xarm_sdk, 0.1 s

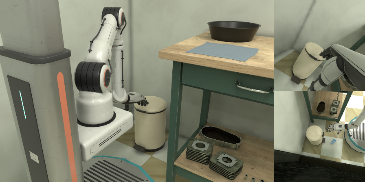R 563 168 421, 31 5 -95, 95 3 31, 136, tips 21 -16 175, 30 149 177, 6 149 178, -18 150 173, -40 147 146. Camera -558 -648 1173, 75 53 -40, 58 -82 0
arm.set_servo_cartesian([563.1, 168.5, 421.2, 162.1, -2.4, 92.3])
arm.set_gripper_position(850)
arm.move_thumb(21.2, -15.6, 175.2)
arm.move_index(29.9, 148.6, 176.9)
arm.move_middle(5.6, 149.3, 177.9)
arm.move_ring(-17.8, 149.8, 172.7)
arm.move_little(-39.9, 147.1, 145.8)

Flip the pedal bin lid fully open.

arm.set_servo_cartesian([553.0, 181.7, 368.7, 158.2, -1.2, 91.4])
arm.move_thumb(21.2, -15.5, 175.3)
arm.move_index(30.0, 148.4, 177.0)
arm.move_middle(5.6, 149.1, 178.0)
arm.move_ring(-17.8, 149.7, 172.7)
arm.move_little(-39.9, 147.0, 145.9)
